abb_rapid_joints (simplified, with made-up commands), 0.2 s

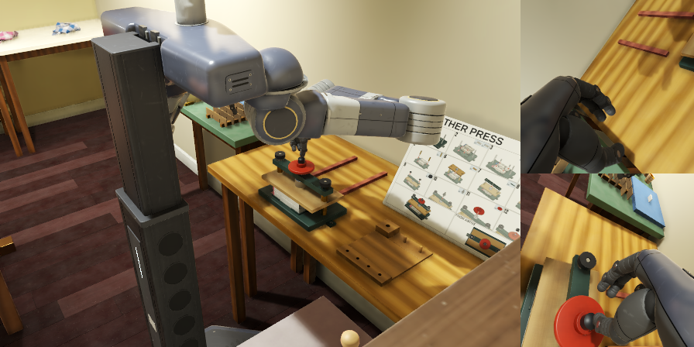R joints 23 81 -101 108 65 -47 22, 368 65 177, 0 0 -100, 34 94 -1, 27, tips 13 26 123, 24 68 126, 7 68 125, -10 41 66, -21 39 60. L joints 94 35 -56 112 62 -98 -34, 369 372 203, 0 0 -100, -90 43 0, 37, tips 15 -20 124, 24 -73 125, 6 -73 125, -10 -40 66, -21 -39 59. Torso joints 645. Base. Camera -395 -868 807, 48 72 -51, 82 -57 -3
T_ROB_R: MoveAbsJ [23.1,80.8,-101.2,107.7,64.9,-47.4,22.0], v10, fine, tool0;
T_ROB_R: g_MoveTo 26.9;
T_ROB_R: Set_thumb [13.3,25.8,123.3];
T_ROB_R: Set_index [24.1,67.7,125.9];
T_ROB_R: Set_middle [6.6,67.7,125.4];
T_ROB_R: Set_ring [-9.8,40.7,65.8];
T_ROB_R: Set_little [-20.9,39.3,59.6];
T_ROB_L: MoveAbsJ [93.8,35.3,-55.9,112.3,62.3,-98.1,-33.8], v10, fine, tool0;
T_ROB_L: g_MoveTo 37.4;
T_ROB_L: Set_thumb [14.7,-20.3,123.8];
T_ROB_L: Set_index [23.5,-72.6,125.3];
T_ROB_L: Set_middle [5.8,-72.8,125.3];
T_ROB_L: Set_ring [-10.0,-40.1,65.7];
T_ROB_L: Set_little [-21.3,-39.0,59.4];
Set_torso [644.7];
Set_base [0.0,0.0,0.0];

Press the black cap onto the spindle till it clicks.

T_ROB_R: MoveAbsJ [23.8,78.9,-103.1,107.1,62.4,-45.7,21.9], v40, fine, tool0;
T_ROB_R: g_MoveTo 26.2;
T_ROB_R: Set_thumb [16.8,26.8,125.5];
T_ROB_R: Set_index [24.2,67.9,126.0];
T_ROB_R: Set_middle [6.6,67.8,125.3];
T_ROB_R: Set_ring [-9.8,40.7,65.4];
T_ROB_R: Set_little [-21.2,39.2,59.4];
T_ROB_L: MoveAbsJ [93.4,35.7,-55.7,112.0,62.5,-98.1,-33.4], v10, fine, tool0;
T_ROB_L: Set_thumb [14.5,-19.5,123.8];
T_ROB_L: Set_index [23.5,-72.3,125.1];
T_ROB_L: Set_middle [5.8,-72.7,125.2];
T_ROB_L: Set_ring [-10.1,-40.1,65.8];
T_ROB_L: Set_little [-21.0,-39.0,59.4];
Set_torso [643.3];
Set_base [-0.1,0.0,0.0];
